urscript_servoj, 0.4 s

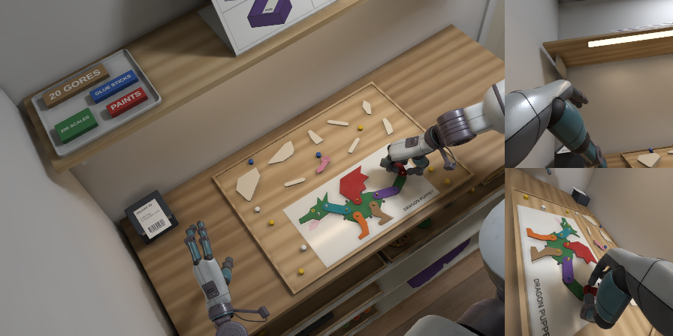R joints 94 79 -117 125 45 -31 36, 501 -311 37, 1 -1 -100, 85 53 1, 10, tips 24 36 134, 27 76 136, 9 55 82. L joints 5 32 0 112 -69 11 125, 660 269 171, 74 -54 -40, -52 -9 -85, 119, tips 22 14 152, 30 -130 154, 6 -130 154. Torso joints 556. Base. Camera 26 432 1402, 50 -27 -83, -65 -74 -16
servoj([1.6369, 1.3714, -2.0336, 2.1779, 0.7832, -0.5451, 0.6337]) # right
rq_move(234) # right
set_thumb([0.024, 0.036, 0.134]) # right
set_index([0.027, 0.076, 0.136]) # right
set_middle([0.009, 0.055, 0.082]) # right
servoj([0.0800, 0.5591, -0.0006, 1.9544, -1.1997, 0.1876, 2.1791]) # left
rq_move(0) # left
set_thumb([0.022, 0.014, 0.152]) # left
set_index([0.030, -0.130, 0.154]) # left
set_middle([0.006, -0.130, 0.154]) # left
set_torso([0.556])
set_base([0.000, 0.000, 0.0000])

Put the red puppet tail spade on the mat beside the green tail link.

servoj([1.6580, 1.3643, -2.0700, 2.1733, 0.7734, -0.5328, 0.6474]) # right
rq_move(255) # right
set_thumb([0.024, 0.040, 0.132]) # right
set_index([0.027, 0.073, 0.134]) # right
servoj([0.0787, 0.5573, -0.0007, 1.9526, -1.1999, 0.1889, 2.1775]) # left
set_base([0.000, 0.000, 0.0001])
